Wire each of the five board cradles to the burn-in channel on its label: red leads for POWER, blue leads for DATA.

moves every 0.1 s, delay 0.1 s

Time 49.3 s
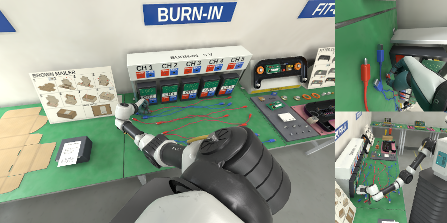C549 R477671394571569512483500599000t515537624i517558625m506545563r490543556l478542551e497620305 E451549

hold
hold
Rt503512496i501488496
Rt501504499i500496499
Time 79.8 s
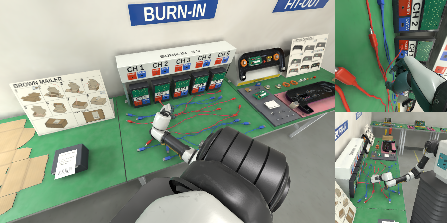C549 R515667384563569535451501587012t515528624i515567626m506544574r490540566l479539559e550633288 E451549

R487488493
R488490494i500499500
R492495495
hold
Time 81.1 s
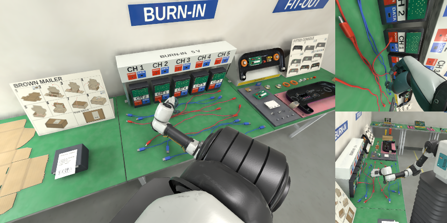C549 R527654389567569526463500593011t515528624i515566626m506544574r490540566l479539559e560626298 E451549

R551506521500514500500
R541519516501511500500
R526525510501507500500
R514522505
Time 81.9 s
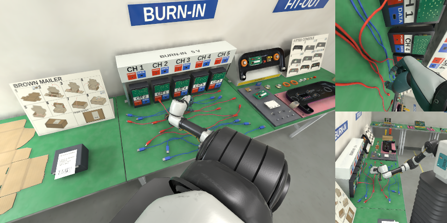C549 R545664396570570515479500598011t515528624i515566626m506544574r490540566l479539559e567620304 E451549

hold
R492492496498499502500
R484484492496498505500
R475477488494495509500
R468476484491494512500
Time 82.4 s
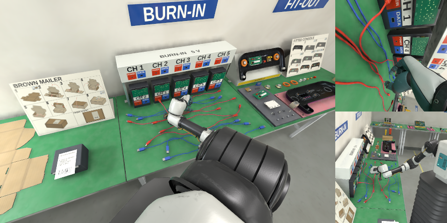C549 R541660394567573514477502597011t515528624i515566626m506544574r490540566l479539559e569618305 E451549

R461478480489492514500
R457482479488492516500
R459488480488492515500
R461493482489493513500
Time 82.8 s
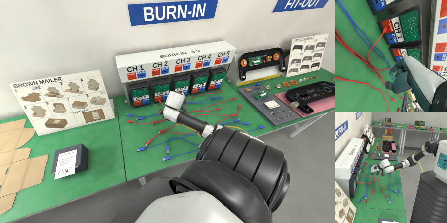C549 R526654387550586508466511593011t515528624i515566626m506544574r490540566l479539559e571615309 E451549

R469497486492495509500
R477500489495497507500
R487500493
hold
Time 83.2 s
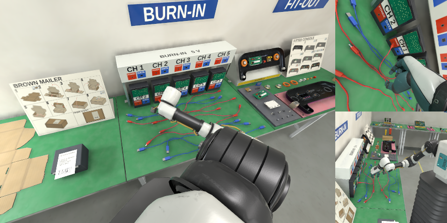C549 R515653381539592502458515590011t515528624i515566626m506544574r490540566l479539559e568617308 E451549

hold
hold
B499498500
B495491501
B491482501
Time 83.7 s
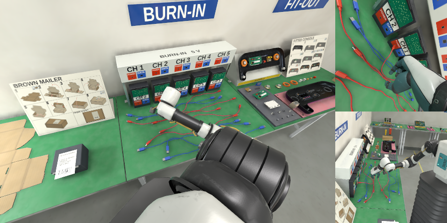C549 R514653381538592502458515590011t515528624i515566626m506544574r490540566l479539559e569617309 E451549

B488477502
B488477502
B491483501
B495492500
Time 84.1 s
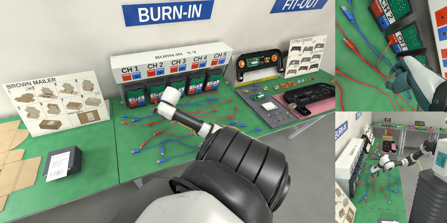C549 R514654381538592502458515590011t515528624i515566626m506544574r490540566l479539559e567617308 E451549

hold
hold
hold
hold
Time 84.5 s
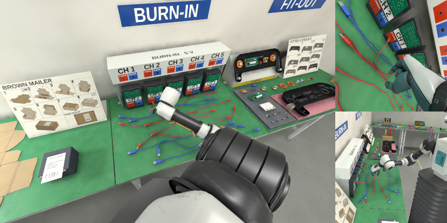C549 R514653381538592503458515590011t515528624i515566626m506544574r490540566l479539559e568618309 E451549

hold
hold
R499498499
hold
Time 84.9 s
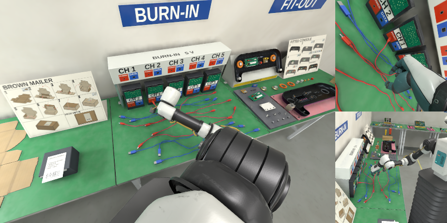C549 R514653381538592502458515590011t515528624i515566626m506544574r490540566l479539559e567617308 E451549

hold
hold
R494498493498499503500
R488497486496498506500
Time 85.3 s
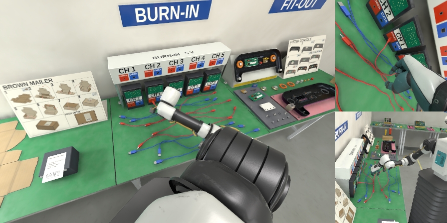C549 R514653381538592502458515590011t515528624i515566626m506544574r490540566l479539559e568617308 E451549

R481496479494496511500
R477496475492495514500
R474497472490494517500
R473498471489494519500
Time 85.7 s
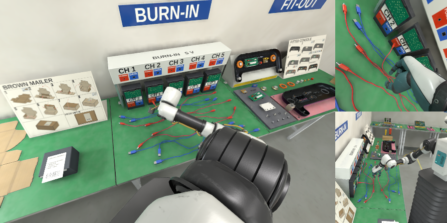C549 R506653372524597496451516586011t515528624i515566626m506544574r490540566l479539559e574612310 E451549

R473499471488493520500
R474499472488493521500
R474500472487493521500
R474501473487494521500
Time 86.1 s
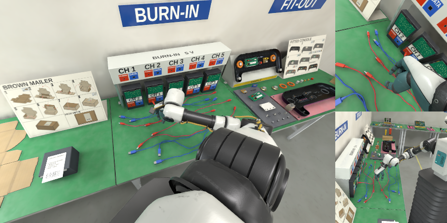C549 R495653361498598481439514578011t515528624i515566626m506544574r490540566l479539559e584599314 E451549

R473503473488494521500
R472506472488493521500
R472509472489493520500
R472512472489494519500
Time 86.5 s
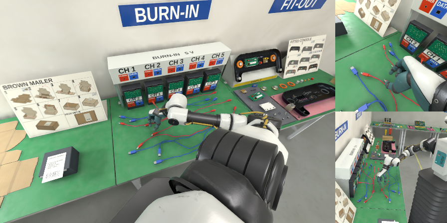C549 R484654349475590464429508570011t515528624i515566626m506544574r490540566l479539559e584602310 E451549

R474517475490495517500
R478521478492495514500
R485522485496497508500
R491520491
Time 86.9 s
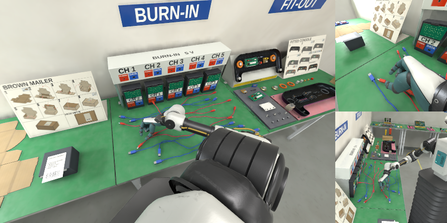C549 R474661339460577451423501564011t515528624i515566626m506544574r490540566l479539559e577616301 E451549

R496512496
R499504498500500500500
hold
hold
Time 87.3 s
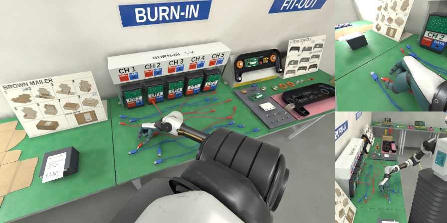C549 R473666338459577451423500564011t515528624i515566626m506544574r490540566l479539559e575618298 E451549

R499499500
R498501498
R495505495
R493510493
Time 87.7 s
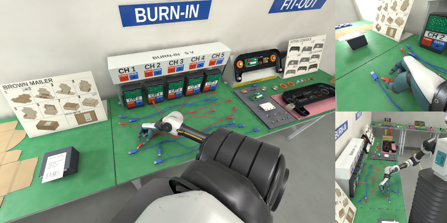C549 R473667337459577451423500564011t515528624i515566626m506544574r490540566l479539559e574620297 E451549

R493512493500501500500
R495511495t500505500i500494500
R497508496
R498505498t500505500i501494500
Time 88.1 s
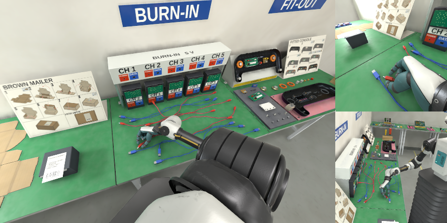C549 R471671335458577451424500565006t515532624i515561626m506544574r490540566l479539559e570624292 E451549

Rt500505500i501494500
Ri501494500
Rt499506500i500496500
Rt500507498i501492497m500500499r500500499
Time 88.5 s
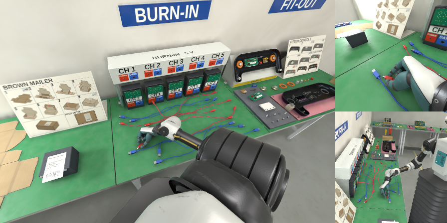C549 R470672335458577451424500564002t516533625i516557627m506544574r490540566l479539559e570624292 E451549

Rt500513495i502486494m501500497r500500497l501501498
Rt501519493i503482492
R499499499t501519493i503484493m500500497r500500497l501500497
R499492500m500500497r500500497l500500498
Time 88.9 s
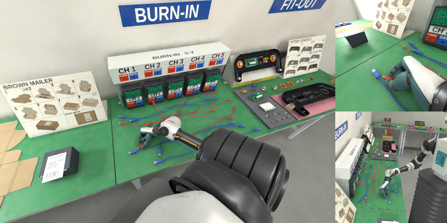C549 R471672335459577451424500564001t516534625i516555625m506544571r490540563l479540557e570624292 E451549

R500483502500502500500i503484494m500500497r500500497l500500498
R502476506500509500500t501513496i502488496m500500497r500500497l500500498
R504474509500516499500t501508498i501492498m500500497r500500497l500501498
R506474514500522500500i501491497m500500497l500501498
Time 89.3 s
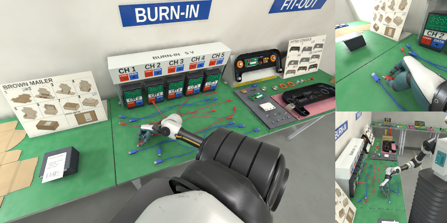C549 R472664338454577455431501572001t515535624i516557626m506544567r490540559l479540554e575621292 E451549

R507475518500525500500t502510497i502489496m500500497r500501498l500501498
R508480521500526500500t502513496i502487495m500500497l500501498
R508485523501527500500t502515495i502486495m500501498r500501499
R507489525501528500500t502516494i502485494m500501498r500501499l500501499
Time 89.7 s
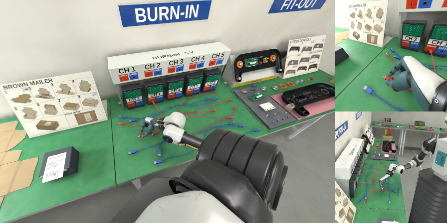C549 R474656347442577474459500591001t515534624i516556626m507544564r490541557l478541552e578620289 E451549

R507492524500528500500t502518494i503483493
R507495524500527500500i503482493r499501499
R507497524500527500500r499501499
R506498524500528500500t503518494r500502499
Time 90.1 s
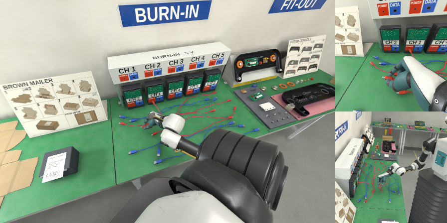C549 R477654357436577497495500600001t515535624i516556626m507545563r490542556l478542551e571626282 E451549

R505499524500528500500
R505501523500527500500
R504502524500528500500
R504502524500528499500
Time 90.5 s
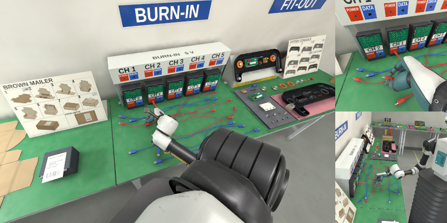C549 R480654368439576520532500595001t515535624i516556626m507545563r490543556l478542551e557633278 E451549

R503502524500527499500
R504503524500527499500
R503503525501527500500
R503504526501527500500
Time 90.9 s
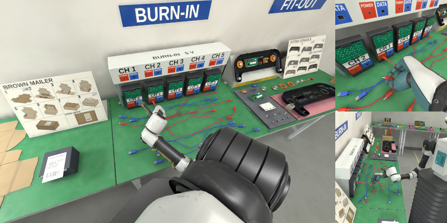C549 R482656379451577541564500576001t515535624i516556626m507545563r490543556l478542551e542636280 E451549

R502505527500527500500t503515495i503485494
R502507529500527499500t502510497i502490496
R501507530500526499500t501508498i501491497
R500508530500523500500i501491497m500500501
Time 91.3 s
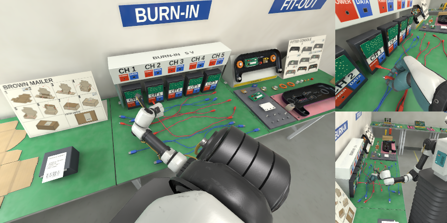C549 R484659391469577556588500548001t516534624i516557626m507545563r490543556l478542551e526635290 E451549

R500508528500519500500t501510497
R500508525500512500500t501509497r499500501
R500507520t502511497i502489497
R501504512t501509498i501491497
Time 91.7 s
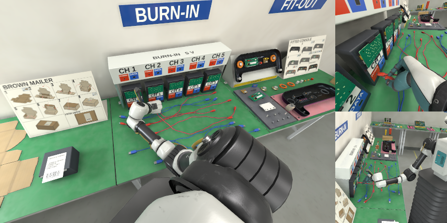C549 R485663401481577561595500531001t516535624i516557626m507545563r490543556l478542551e517630299 E451549

Rt500509497i502489496
Rt501511497i503486495r500500499
R496497505t502512496i503484495m500500499
Rt502514496i503482494
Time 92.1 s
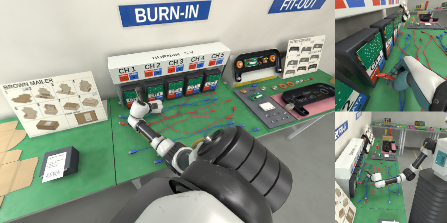C549 R485664402481577561595500531001t515536624i516558626m507545563r490543556l478542551e517630301 E451549

R494497506501500500500t502516494i504480492
R492497509501503501500t502517494i504478491
R489496512501506501500
R487494516502506501500
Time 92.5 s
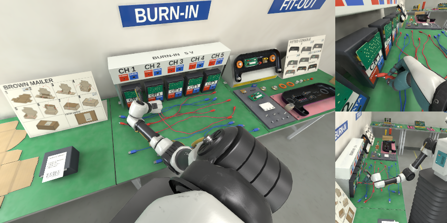C549 R485664403485578561597499525000t514538624i518559627m507545563r490543556l478542551e513629303 E451549

R486493518502504501500
R486494519
R486494520
R486496518
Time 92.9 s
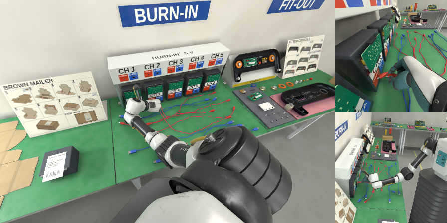C549 R484663407490578562598499518000t512549620i519570629m507545563r490543556l478542551e508625307 E451549

R485497513502498502500t504504499i501466489
R494500506501502500500t504503499i499488495
R498498502500503500500t505505499i500488495
R500497500t505496503i499501501m500498512r500497510l501497509
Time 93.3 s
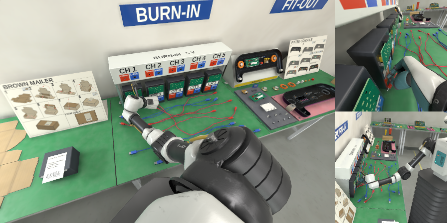C549 R481663410489577563599500517000t510546621i518550624m507545563r490543556l478542551e505622308 E451549

hold
Rt505498503
Rt505501500i500495498m500501502l500500501
R503498495500499500500m500500498r500501498l500500498
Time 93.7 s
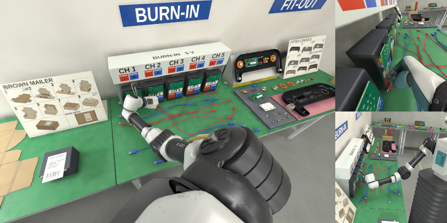C549 R481663410489577563599500517000t511542624i517552626m507543574r490540566l479539560e504621309 E451549

R507498489500497500500t504503499m500500497r500500497l501500497
R509499486500497500500i501495499m500500497r500500497
R507499487i501496499m500500497r500500497l501501498
R504498489t503503499m500500497r500501498l500501498
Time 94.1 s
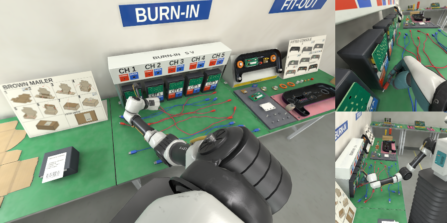C549 R483663406487577562598500520000t512541624i517551625m507543570r490540562l479539557e509625305 E451549

R503499490t503503499
R502498492
Rt503503499
R500498498i501497499
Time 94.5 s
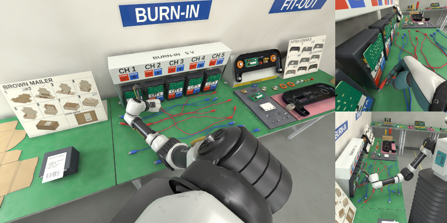C549 R484663403487577562598500520000t512541624i517550625m507543568r490541561l479540555e511627303 E451549

Rt503502499r500500499
hold
R500497500500499500500i500498499
R502496501500495500500t503497500i500504500m500500502r500500502l500500501
R505495503501492500500t502490501i499512501m500500504r500499503l500499503
R506495503501491501500t502487501i499516501m500500505r500498503l500499504
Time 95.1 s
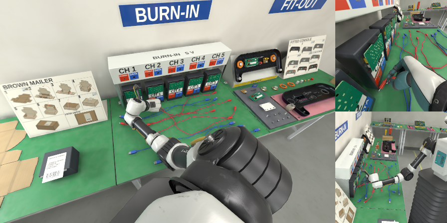C549 R484663404485577562597500524000t514539623i518552625m507543570r490541562l478540556e514628303 E451549

R505496503501493500500i498512500r500499503
R502497501500496500500i498505500
Rt500499500
Ri499500500r500501501
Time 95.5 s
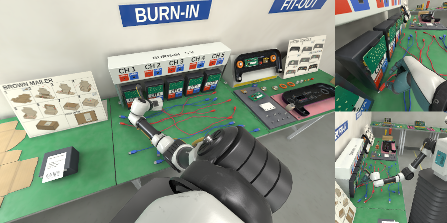C549 R486662405480577561595500532012t515527624i516566626m507543574r490539565l478539559e517629302 E451549

hold
hold
R500500502
R498503505
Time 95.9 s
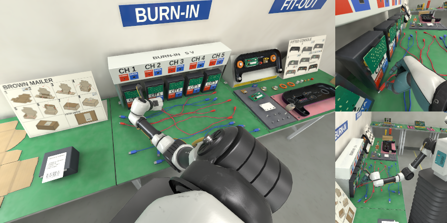C549 R486662406480577561595500532012t515527624i515566626m507543574r490540566l478539559e517629303 E451549

R497506508
R496509509
R497510508
R498510505t501501500
